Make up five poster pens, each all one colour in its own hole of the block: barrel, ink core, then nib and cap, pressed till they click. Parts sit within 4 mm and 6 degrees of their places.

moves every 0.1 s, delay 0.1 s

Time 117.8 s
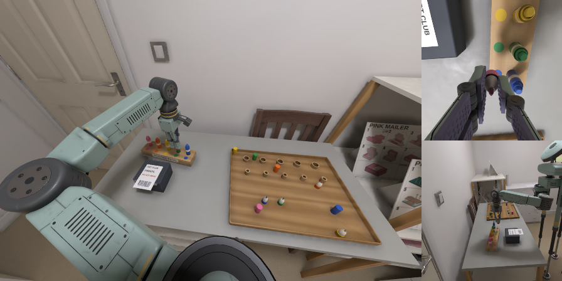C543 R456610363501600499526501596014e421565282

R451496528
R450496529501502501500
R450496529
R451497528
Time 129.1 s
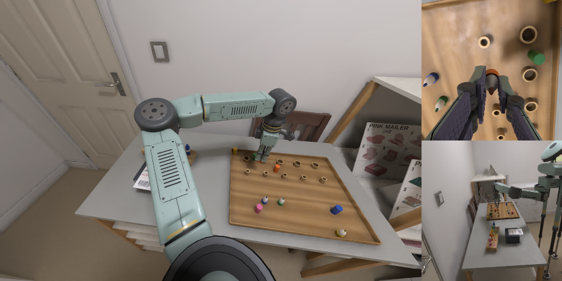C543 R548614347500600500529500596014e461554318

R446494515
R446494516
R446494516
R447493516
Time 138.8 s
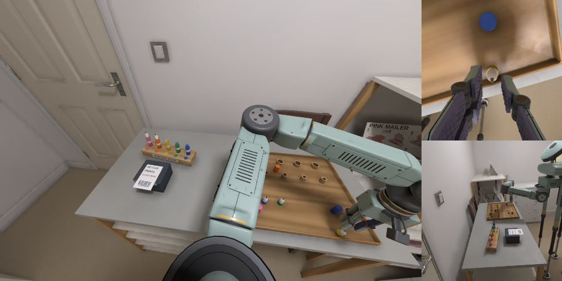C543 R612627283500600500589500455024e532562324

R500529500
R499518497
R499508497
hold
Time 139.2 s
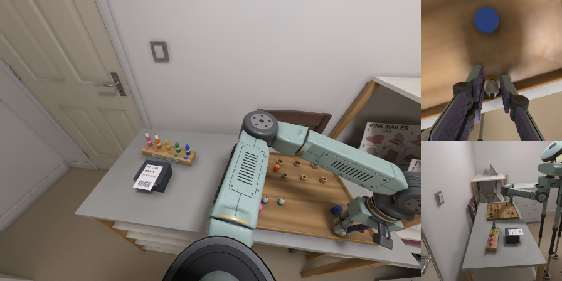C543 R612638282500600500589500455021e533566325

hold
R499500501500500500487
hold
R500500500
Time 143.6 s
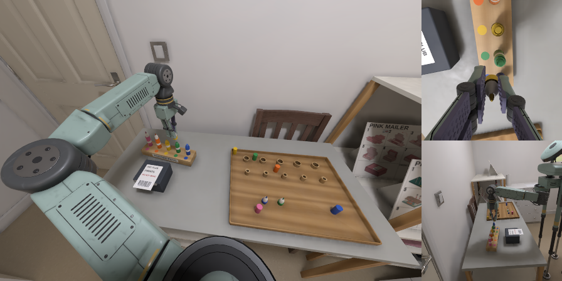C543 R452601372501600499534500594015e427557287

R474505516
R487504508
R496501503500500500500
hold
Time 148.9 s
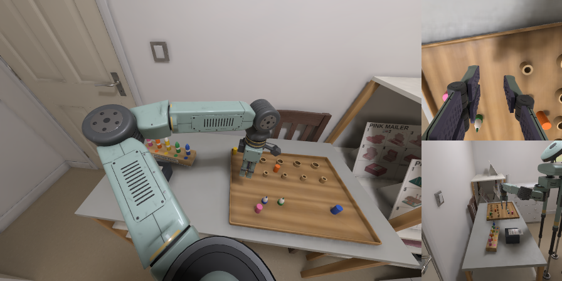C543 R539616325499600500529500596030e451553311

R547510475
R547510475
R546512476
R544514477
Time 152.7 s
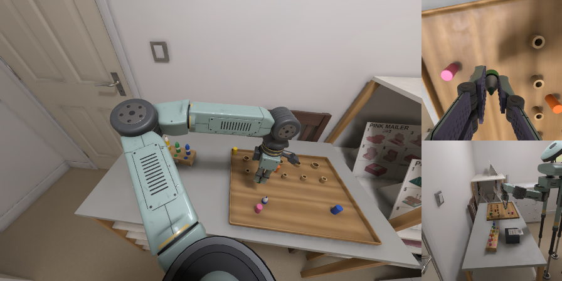C543 R542616324500600500529500596014e450553310

R454491526
R454491527
R453490527
R453490526
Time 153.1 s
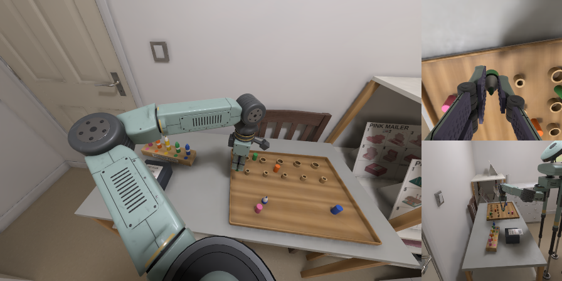C543 R522612336500600500529500596014e437555300

R453490526
R454491526
R454491526
R454491527
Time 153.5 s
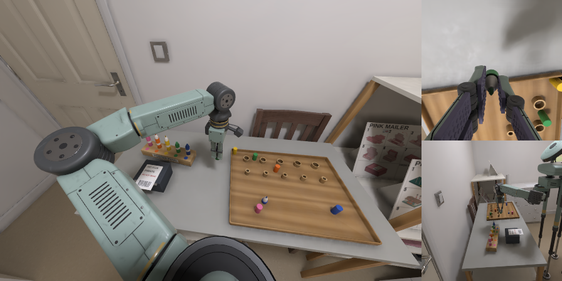C543 R502608347500600500529500596014e430557292

R453490527
R453490527
R453491526
R454492526
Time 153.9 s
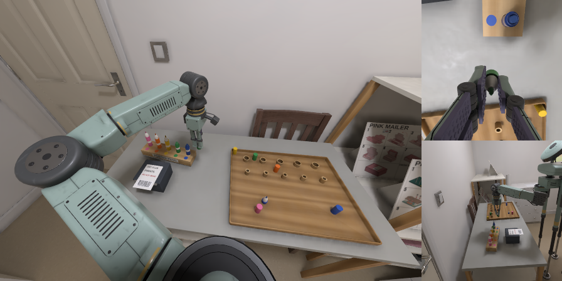C543 R482604359501600500529500596014e427558288

R453492526
R454494526
R464499520
R475503515
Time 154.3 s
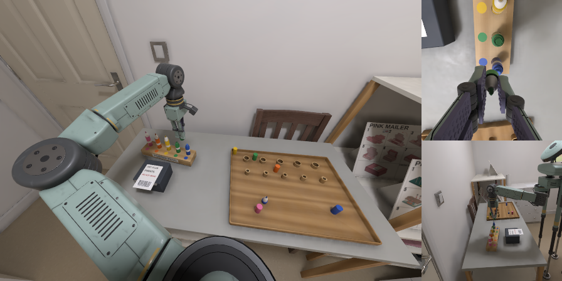C543 R462601370501600500529500596014e427559289

R488503508
R497501503
hold
hold
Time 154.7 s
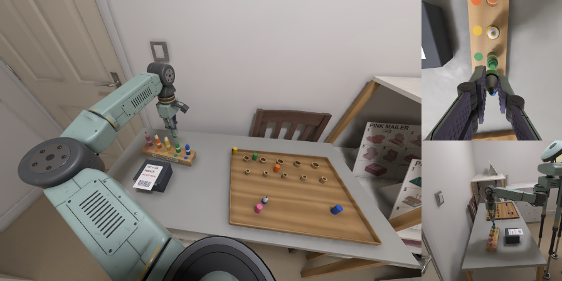C543 R457602373500600500529500596014e427559289

R500509501
R500518501
R500525501
R500527501
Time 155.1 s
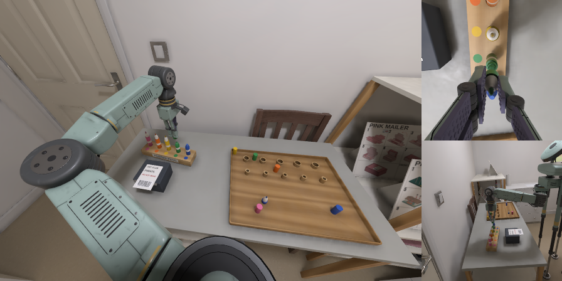C543 R457607373500600500529500596014e426562289

R500522500
R501516500
R501512500
R500510500
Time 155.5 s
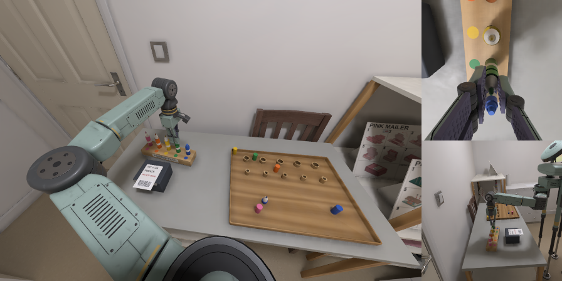C543 R458615373500600500529500596014e426566289

R499511500
R499513500
hold
R500513500
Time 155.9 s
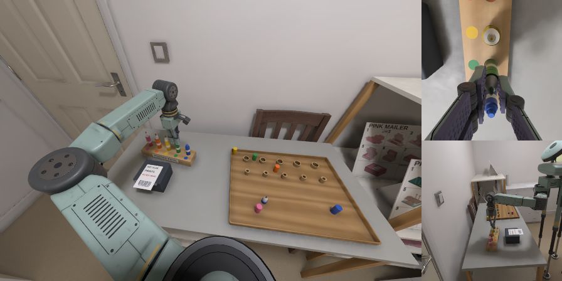C542 R457616373500600501529499596014e425567290

hold
hold
R499508500
R499503500
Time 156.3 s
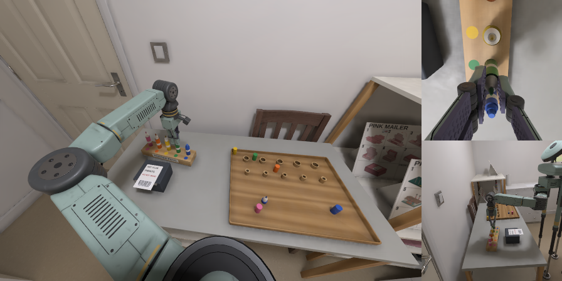C542 R458616373500600501529499596014e425566290

R499502500
R500501500499500500516
hold
R500501500500500500500
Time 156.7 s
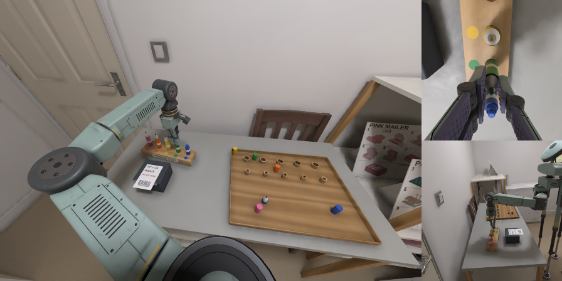C543 R458616373500600500529500596018e426566289

hold
hold
hold
hold
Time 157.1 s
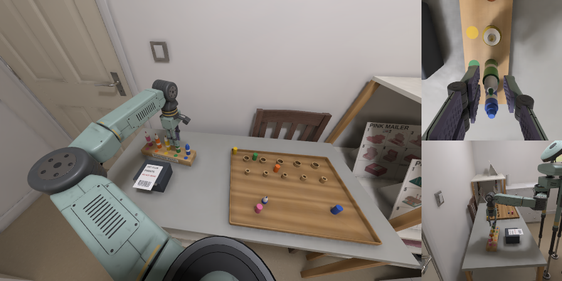C543 R458616373500600500529500596030e425566289

hold
hold
R500486500
R501471499
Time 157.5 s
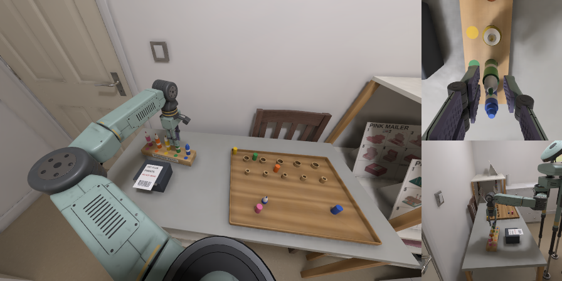C543 R458614373500600500529500596030e426565289

R508460495
R517459490
R530472481
R542489473
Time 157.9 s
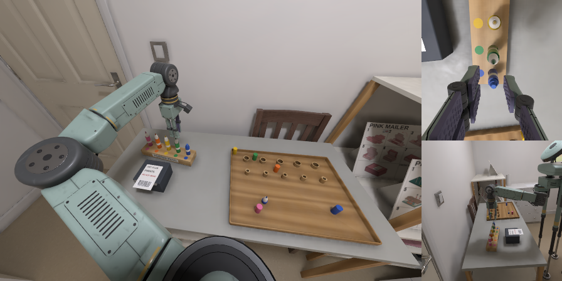C543 R464599368500600500529500596030e427557288

R547503469500501500500
R546509470
R547513470499501499500
R548514470499501499500
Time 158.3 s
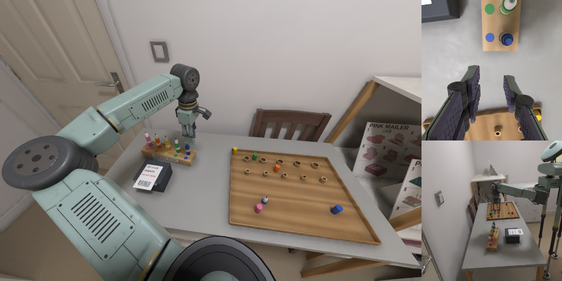C543 R484601356499600501531499595030e427556287

R548515469499501499500
R548514470
R548514469499501499500
R547514470500502499500
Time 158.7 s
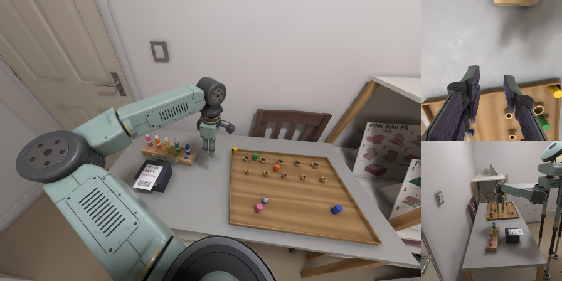C543 R504607342500600500532500595030e430556292

R547514470
R548514470
R548514470499501500500
R546513471
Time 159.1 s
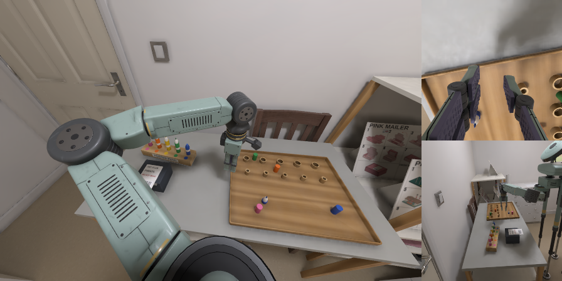C543 R524613329499600501533500594030e439554301

R546514470500501499500
R547515470500501499500
R547516470
R544518473499501499500
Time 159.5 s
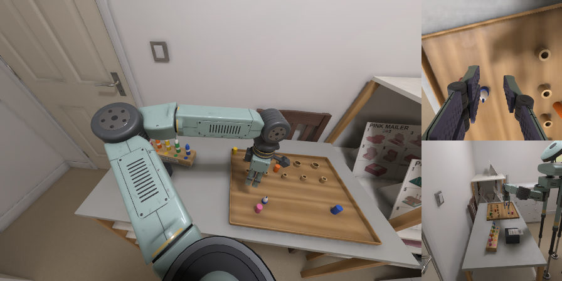C543 R544619316499600500534500594030e454551313

R533519479
R522517486500501499500
R511511493
hold
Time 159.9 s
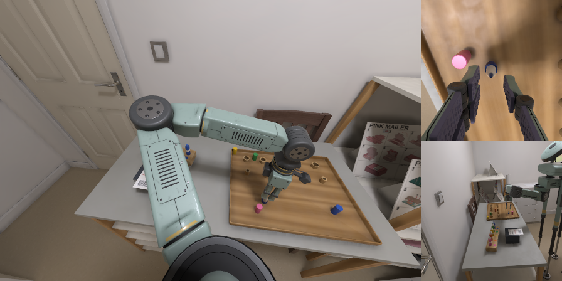C543 R554626310500600500536500593030e465552319

hold
hold
R500516501
R500530501500500500492
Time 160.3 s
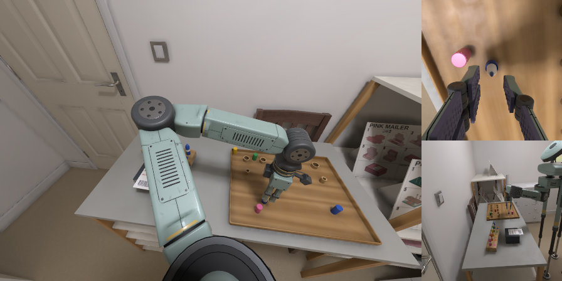C543 R554628310500600500536500593030e465553320

R499529500
R499518500
R500508499
hold
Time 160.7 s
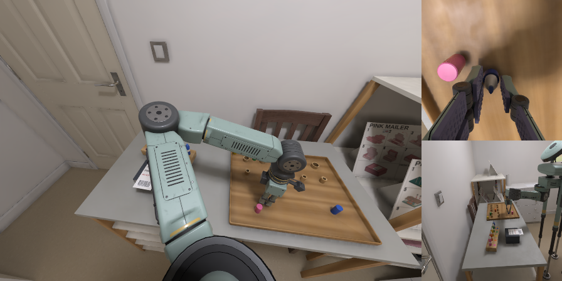C543 R554637310500600500536500593022e466557322

R500500500
R500500501500500500486
hold
R500500500
hold
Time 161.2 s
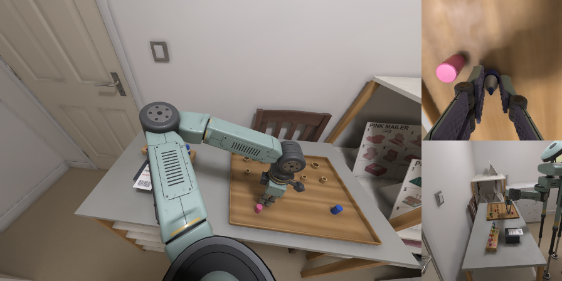C543 R554637310500600500536500593015e466557322

hold
hold
hold
hold
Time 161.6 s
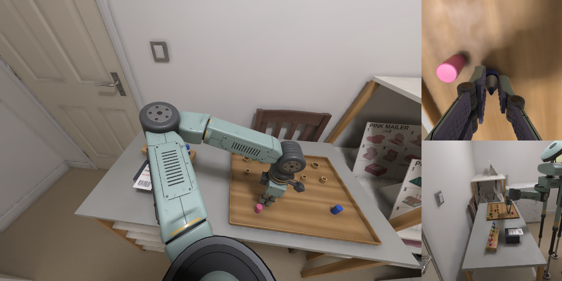C543 R554637310500600500536500593014e466557322

hold
hold
R497488502
R493475505
R481469513500499500500
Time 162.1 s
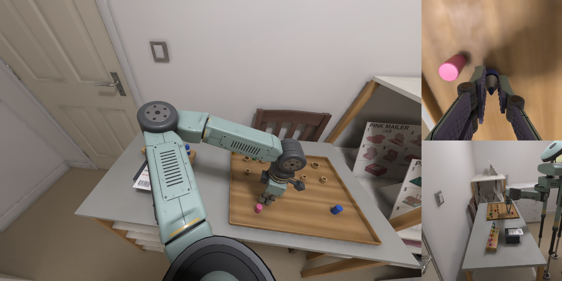C543 R553632311500600500536500593014e464555320

R471470520
R464475525
R461480527500499501500
R459483529
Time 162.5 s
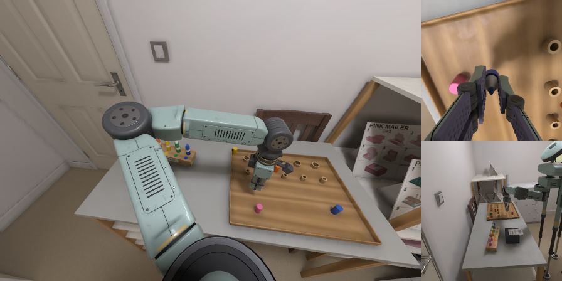C543 R539621321501600500535500594014e449552310

R458485529500499500500
R459487528500499500500
R459487529500499501500
R459487529500499501500
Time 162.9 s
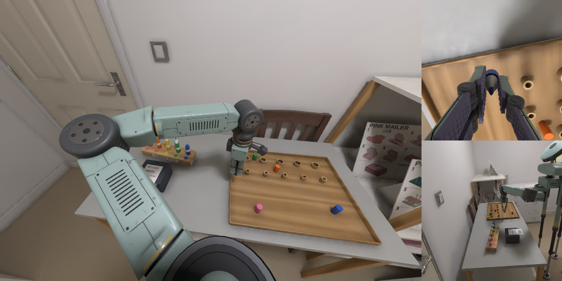C543 R521615333501600500533500594014e437554299

R458487529
R459487529501499501500
R459487529501498501500
R459487529
